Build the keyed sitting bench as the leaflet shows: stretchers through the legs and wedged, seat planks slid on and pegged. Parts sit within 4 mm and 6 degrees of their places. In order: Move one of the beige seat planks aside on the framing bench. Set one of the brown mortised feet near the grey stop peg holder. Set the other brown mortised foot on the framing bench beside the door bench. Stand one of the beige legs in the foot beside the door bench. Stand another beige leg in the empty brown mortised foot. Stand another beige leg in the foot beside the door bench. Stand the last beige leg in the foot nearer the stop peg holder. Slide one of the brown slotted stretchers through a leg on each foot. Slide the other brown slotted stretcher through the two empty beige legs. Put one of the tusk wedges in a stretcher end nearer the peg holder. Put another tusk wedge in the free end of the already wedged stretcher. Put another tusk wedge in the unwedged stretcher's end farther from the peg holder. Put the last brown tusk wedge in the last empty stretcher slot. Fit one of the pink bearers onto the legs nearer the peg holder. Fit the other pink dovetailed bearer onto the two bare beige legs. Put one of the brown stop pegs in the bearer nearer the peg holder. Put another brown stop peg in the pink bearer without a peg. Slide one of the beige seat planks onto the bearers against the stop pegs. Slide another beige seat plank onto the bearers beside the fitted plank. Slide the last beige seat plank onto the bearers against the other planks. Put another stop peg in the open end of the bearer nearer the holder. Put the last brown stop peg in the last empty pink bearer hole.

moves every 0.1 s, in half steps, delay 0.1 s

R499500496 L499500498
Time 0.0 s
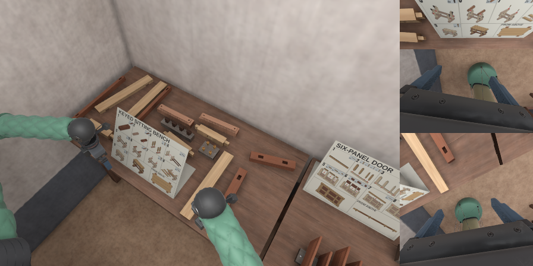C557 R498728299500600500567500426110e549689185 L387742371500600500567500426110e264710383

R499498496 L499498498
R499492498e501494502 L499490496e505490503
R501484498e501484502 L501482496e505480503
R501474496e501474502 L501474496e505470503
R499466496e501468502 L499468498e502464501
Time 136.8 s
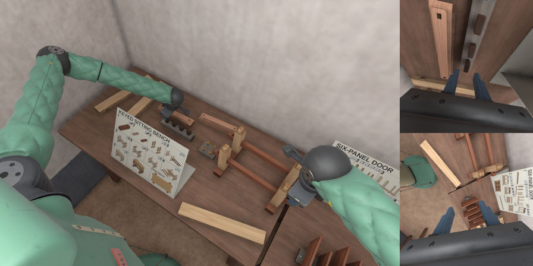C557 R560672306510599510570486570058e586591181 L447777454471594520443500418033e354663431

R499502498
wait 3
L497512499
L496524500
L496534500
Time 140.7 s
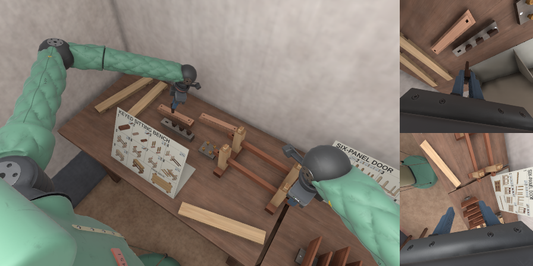C557 R559672306510599510570486570058e586590181 L460748446465594494519501402012e362657433

L543500478500460500500e541508505
L543500478500460500500e538506504
L545500477501462497500e535506504
L543500478501462497500
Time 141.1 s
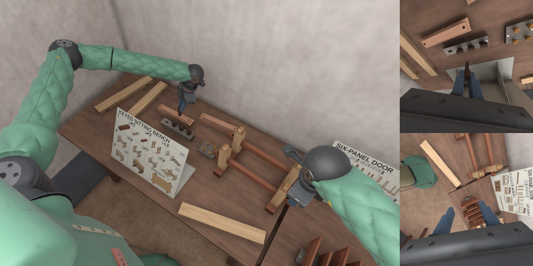C557 R560673306510599510570486570058e586591181 L470748442468594485547502412012e369658434

L543500478500460500500
L545500477500460500500
L543500478502462499500
L543500478501462497500
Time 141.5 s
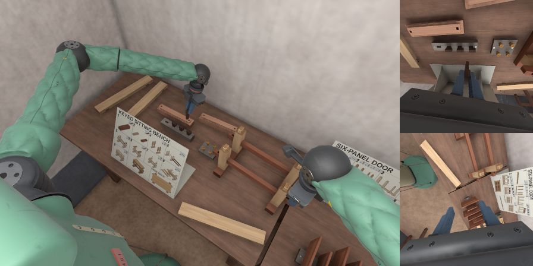C557 R560672305510599510570486570058e586591181 L479748437474594477570502429012e374661434

L544500480501462497500
L544500480500460500500
L543502478500460500500e529504501
L544502480499462498500
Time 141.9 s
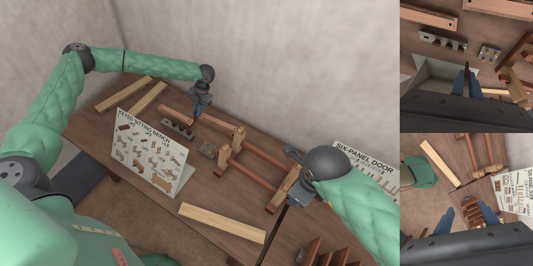C557 R560672305510599510570486570058e586591181 L489748433482594471588502452012e379662434

L542500481501462497500
L542502481502462499500
L542502481502460499500
L542502481500462500500
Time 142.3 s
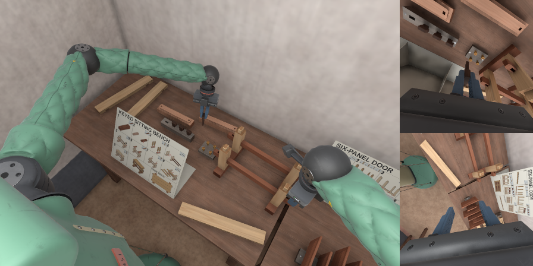C557 R560672305510599510570486570058e586591181 L498749429491594468598502478012e382664434

L540502482499462498500
L540504482501460497500
L539504483502460499500e521502499
L540504482500462500500
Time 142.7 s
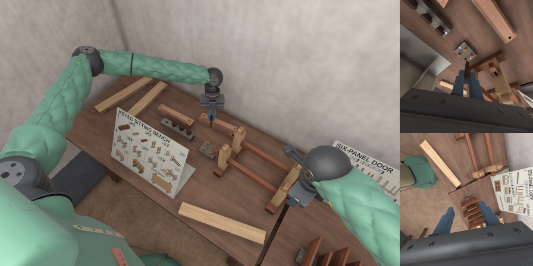C557 R560672305509599510570486570058e586591181 L506749426500594467600501503012e384666433

L542502483500462500500
L542506483501460497500
L540504485501462497500
L538504486502462499500
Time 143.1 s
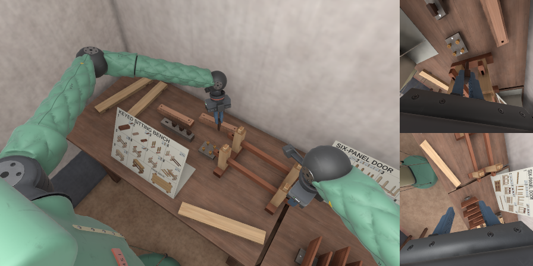C557 R560673305509599510570486570058e586591181 L515750422510594468595501532012e388666433

L538504486502462499500e525500499
L538506486502460499500
L538506486499462498500
L534506486500464500500
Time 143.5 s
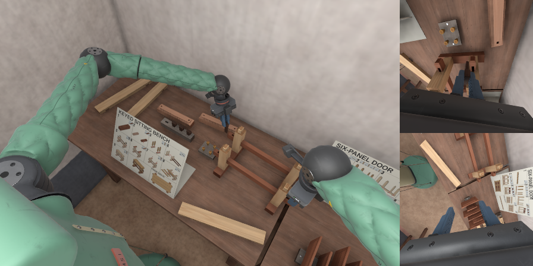C557 R560672305510599510570486570058e586590181 L525751419519595474580500560012e393667433

L530504488500468500500
L522502491502476499500
L515504493502482499500
L507502496502490499500
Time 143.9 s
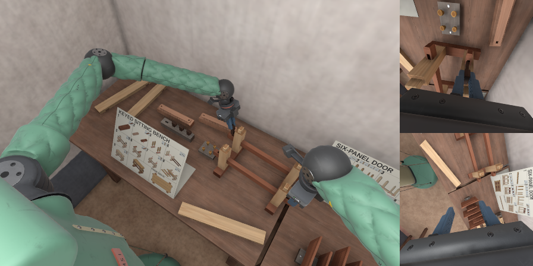C557 R560672305509599510570486570058e586590181 L531752417525595479566500575012e396667432

L505500497500494500500
hold
L499500498
hold
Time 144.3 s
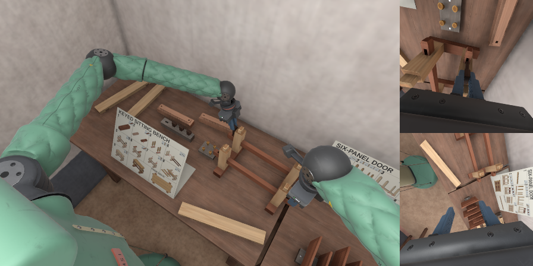C557 R560672305509599510570486570058e586590181 L532752417525595480562500578012e396667432

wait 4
L497500499
L496500500
hold
hold
L499500498
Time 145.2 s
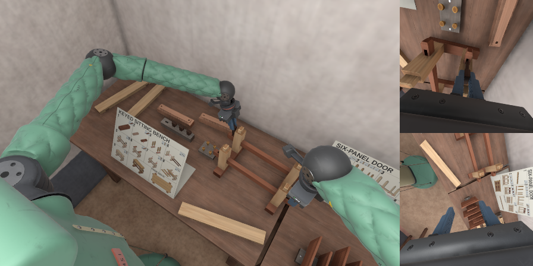C557 R560672305509599510570486570058e586590181 L532753417525595480562500578012e396667432

Le507496500
L498506497500498500500
L498510497
L498514497
L499516498502500499500
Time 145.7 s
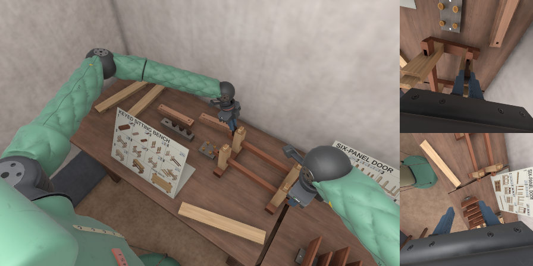C557 R560672305509599510570486570058e586591181 L532754417526595480562500579012e396667432

L499524498
L501532497
L501536497
L501536497
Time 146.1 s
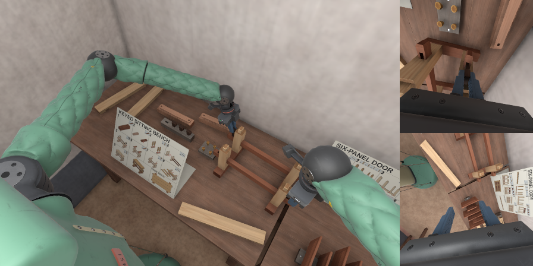C557 R560672305509599510570486570058e586591181 L532759416526595480562499579012e397670432

L501532497
L499526498e514510496
L499518498
L499512498
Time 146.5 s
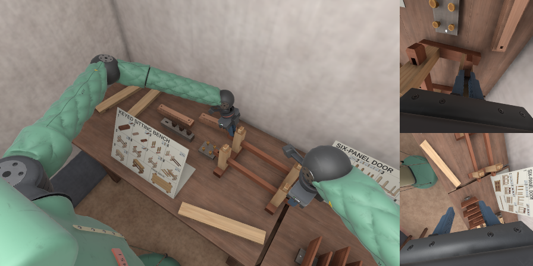C557 R560672305509599510570486570058e586590181 L532766416526595480562499579012e399673431

L497508499
hold
L497504499
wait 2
L497504499500500500517
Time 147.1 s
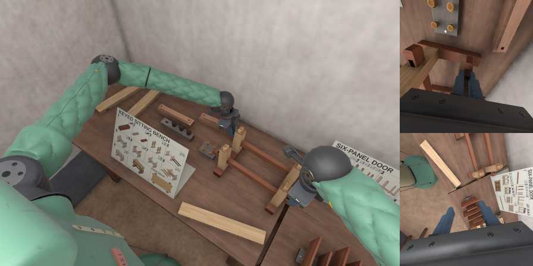C557 R560672305509599510570486570058e586590181 L532767416526595480562499579012e399673431

hold
hold
hold
hold
hold
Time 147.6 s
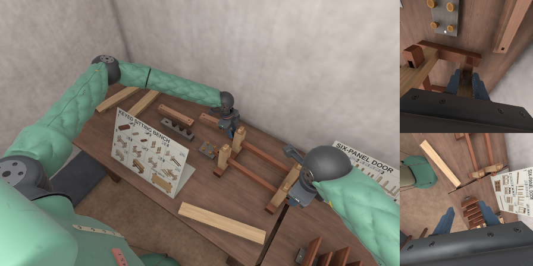C557 R560672305509599510570486570058e586590181 L532767416526595480562499579029e399674431

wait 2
R488510515501500502475 L496480500
R479520534502498503500 L492458505500502500500
R467534556500496504500 L483436522503510501500
R458546573501496506500 L476426536507520500500e482460509
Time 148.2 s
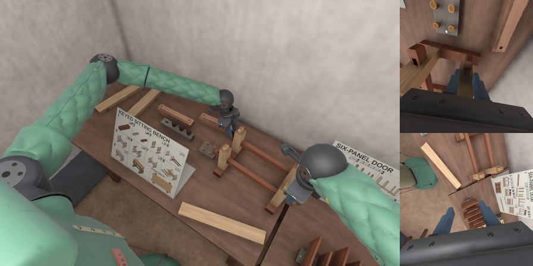C557 R557675310508599511570487570043e588590190 L531762417525595480563499578029e396670432

R453552584503494508500 L470428550509528499500e479462508
R452552586504494510500 L466436559509534499500e478468507
R451552585504494510500 L464442560509536499500e477472505
R451554585504494510500 L464440563512536500500e482470504
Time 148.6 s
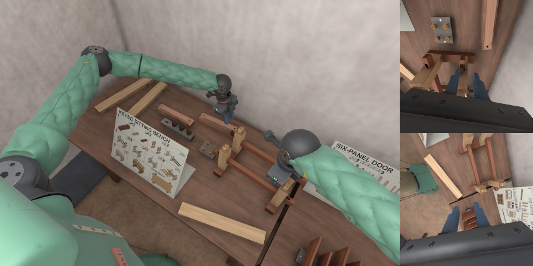C557 R548686328501599512568490573033e590590213 L525747428522596481578494562029e390662434

R451554585505496508500 L465442562512536500500e483474503
R450556586505496508500 L465440562512536500500e483472503
R450558583505496508500e497534608 L465442562512538500500
R451558580504494510500e495536605 L467440561512538500500
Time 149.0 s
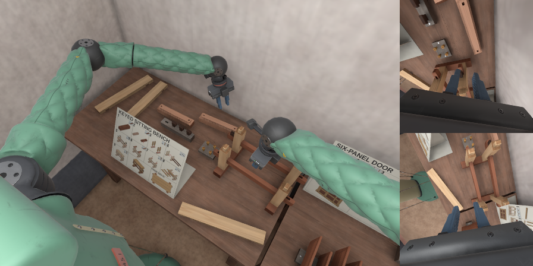C557 R538698347495599514566493575033e590596236 L518735442518597484592489539029e385655434

R451558576504494507500 L467442561510536501500
R450564574504496507500 L465442562512536500500
R450564571503498505500 L470448554509532499500
R447566571503498505500 L474452549509528499500
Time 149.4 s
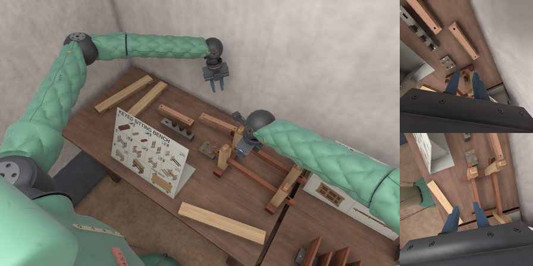C557 R528711364489598516564495577033e588604257 L511723455515598487598487512029e381651435

R446568569503496505500 L480464536507522500500
R449568565503496505500e474554590 L486476523506516501500
R447570566503498505500 L491482513504510500500
R447568566503498505500 L494488506503506501500
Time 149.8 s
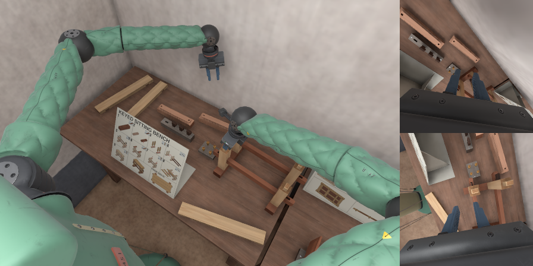C557 R517725379485597517562496578033e582615276 L508716463513599489599487497029e379648435

R447568566503498505500 L497494502
R449568565503496505500
R448570568
R450568567502498503500
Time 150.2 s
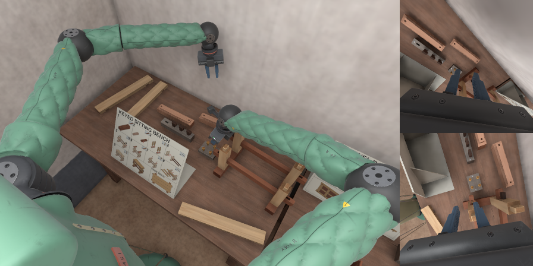C557 R506740394481597517560498580033e575628292 L507715464513599490599487495029e379648435

R447566566503498505500
R447568566503498505500e452574563
R449568565503498505500e446574564 Le510502501
R447570566503496505500
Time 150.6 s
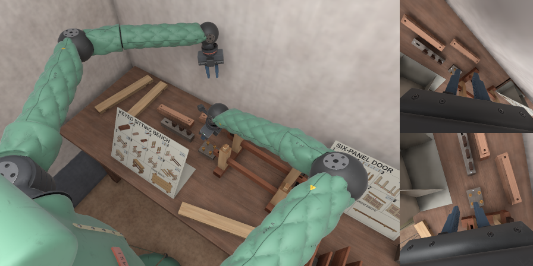C557 R495754409477596518559499581033e565643306 L507715464513599490599487495029e379648435

R450568567
R449566565503498505500
R453560560503498505500
R459554552
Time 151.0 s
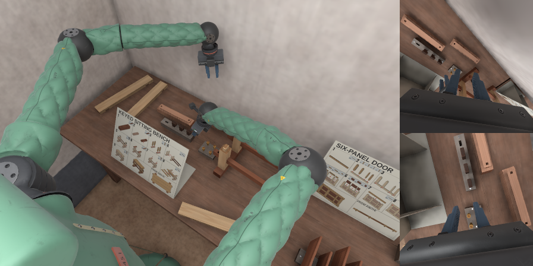C557 R484768423473595519557500582033e553659317 L507715464513599490599487495029e379648435

R469540541504498502500
R481526526
R490518514
R493510507
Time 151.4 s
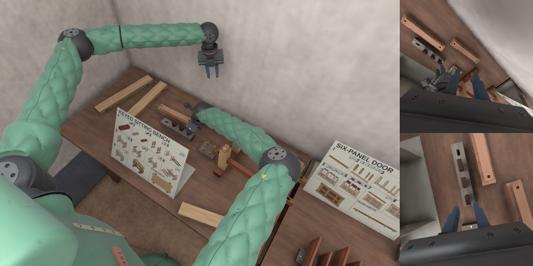C557 R478776432471594519556500583033e545667321 L507715464513599490599487495029e379648435

R497504502
hold
R499500498
hold
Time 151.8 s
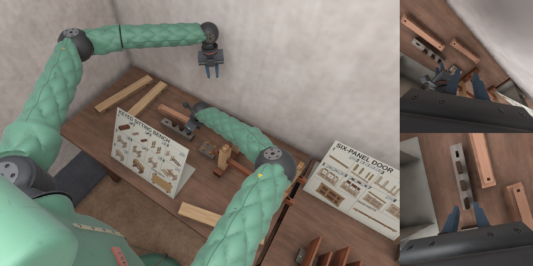C557 R477777433472594520556500583033e544668322 L507715464513599490599487495029e379648435

hold
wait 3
R502498496 L501498494
L503498493
hold
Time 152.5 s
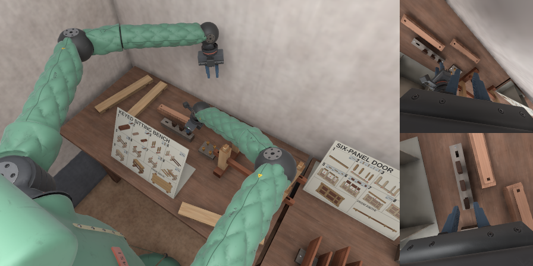C557 R478777433472594520556500583033e545668322 L507715464513599490599487495029e379648435

hold
hold
R498512497
R496524498
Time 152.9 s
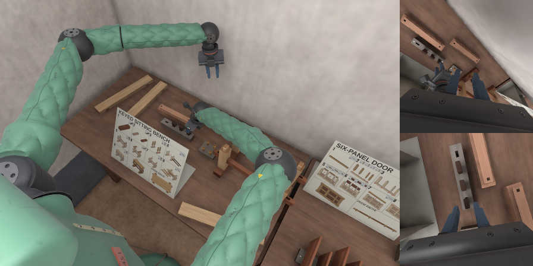C557 R478778433472594520556500583033e544668322 L507715464513599490599487495029e380648435

R494532501
R495532503
R496530500
R494522499
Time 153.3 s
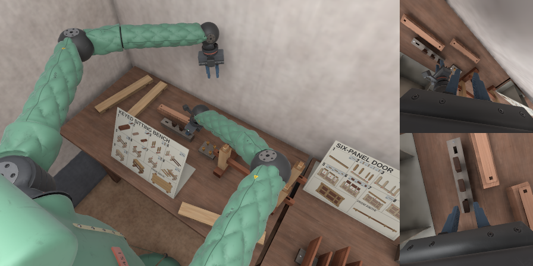C557 R477784433471594520556500583033e542672322 L507715464513599490599487495029e380648435

R497514499
R499508498
hold
R499502498
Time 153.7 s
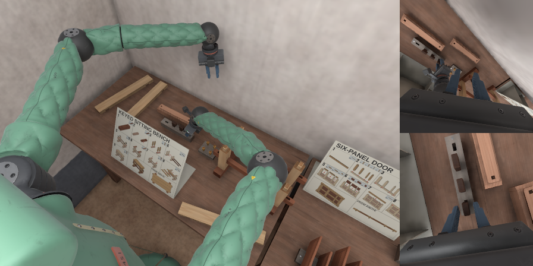C557 R476787434472594520556500583033e541675323 L508715464513599490599487495029e380648435

R499500498500500500467
R500500496
hold
hold
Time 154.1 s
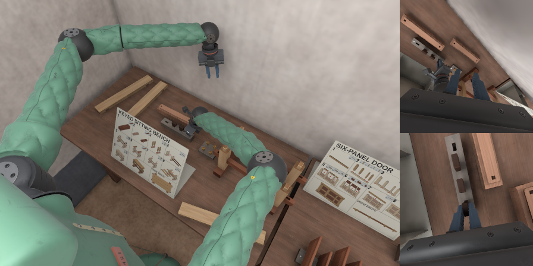C557 R476788434471594520556500583012e540676323 L507715464513599490599487495029e380648435

R501500497
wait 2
R501480497
R501458497
R504436495
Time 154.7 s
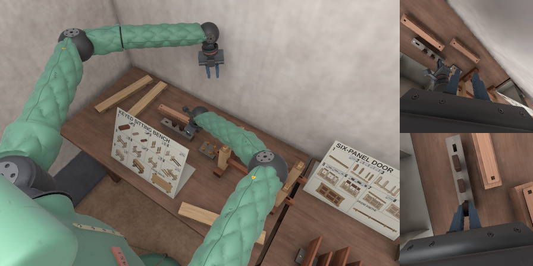C557 R476784434472594520556500583012e542673323 L508715464513599490599487495029e380648435

R511424488
R531424471
R553426457
R567426449
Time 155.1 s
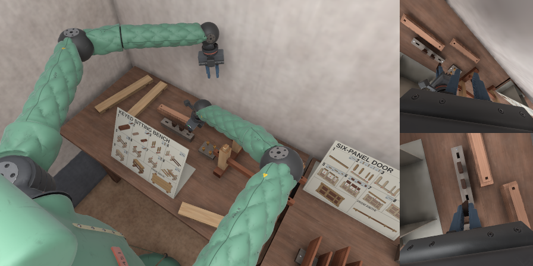C557 R482768429472594520557499582012e551660318 L508715464513599490599487495029e380648435

R569428445
R568428443498502501500
R568430446
R568430446500500500500
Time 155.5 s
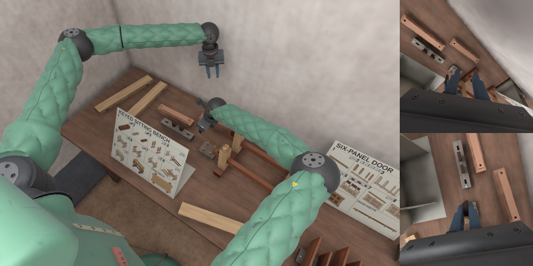C557 R497753418472594520557500582012e566648305 L507715464513599490599487495029e379648435

R569430445
R571430444
R569430445e547456435
R569430445
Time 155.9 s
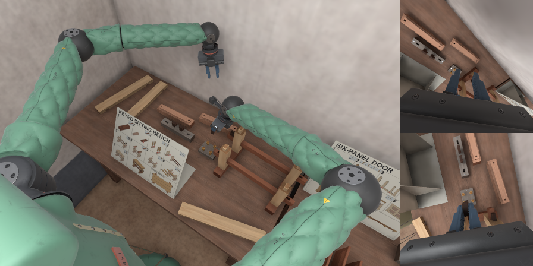C557 R511738406472594520557499582012e577637290 L508715464513599490599487495029e379648435

R572432446
R574442444
R580446443500502500500
R583458441
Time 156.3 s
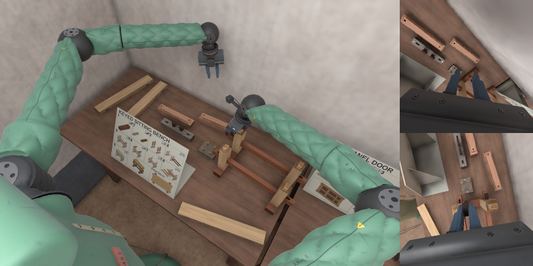C557 R527725395472594520557499582012e586630274 L508715464513599490599487495029e379648435

R589466439
R592478440
R593486442499502498500
R596494442
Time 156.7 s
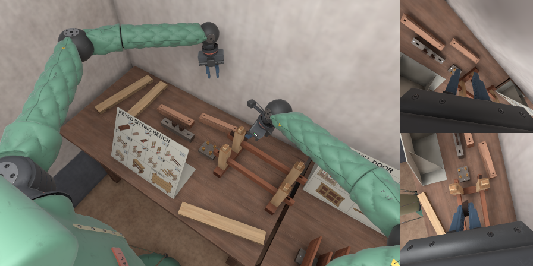C557 R546720383472594521558499581012e594628256 L508715464513599490599487495029e379648435

R596498442
R598500441e520508433
R596500442500502500500
R598500441
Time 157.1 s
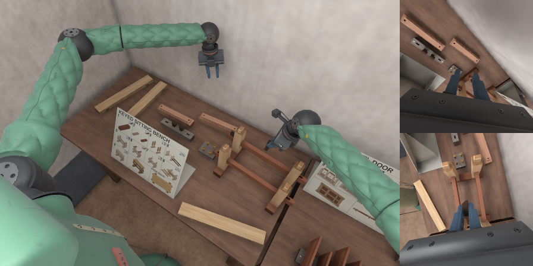C557 R567719371473594521559499581012e598629240 L508715464513599490599487495029e379648435

R595502441
R596500442499502498500
R599500443
R594500443
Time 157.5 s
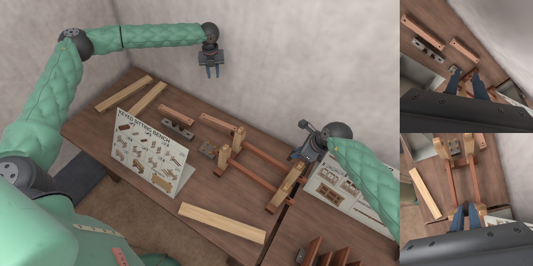C557 R587720359473594521560500580012e601632226 L508715464513599490599487495029e379648435

R595502445e505510455
R594506446500502500500e504512465
R593516449e503516475
R576544467499502498500
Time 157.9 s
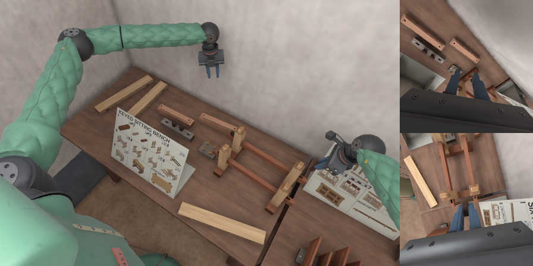C557 R607721348473594521561500580012e602634216 L508715464513599490599487495029e379648435

R553574490499502498500
R513592518499502498500
R483592537
R467584542
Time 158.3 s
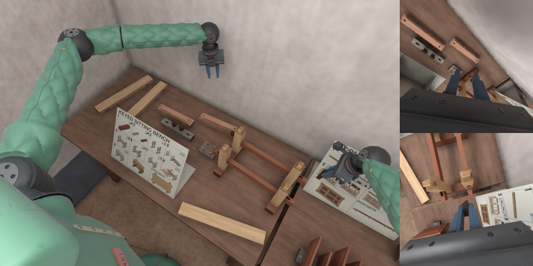C557 R613738350474594520561500579012e602643222 L508715464512599490599487495029e379648435

R465572538
R473554529
R481536519502502499500
R487522510
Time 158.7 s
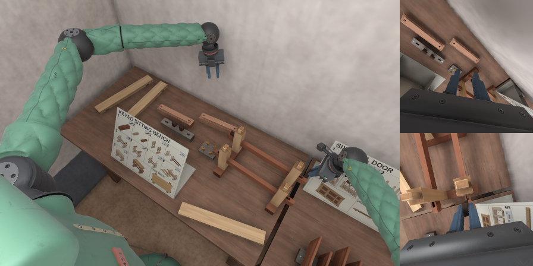C557 R607751357474594521562500579012e601649230 L508715464512599490599487495029e379648435

R493512504
R497506502
hold
hold
